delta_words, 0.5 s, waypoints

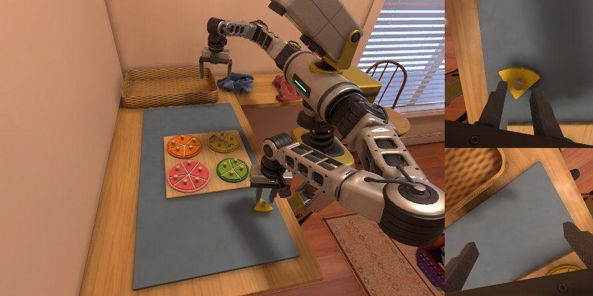R -11 471 1022, 0 100 0, 99 0 -16, 110. L 156 594 453, 0 100 0, -100 0 3, 31. Base. Camera 1497, 3 66 75, 100 -4 0

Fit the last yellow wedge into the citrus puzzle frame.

R right 0 L down 26 ccw 1 B500500500
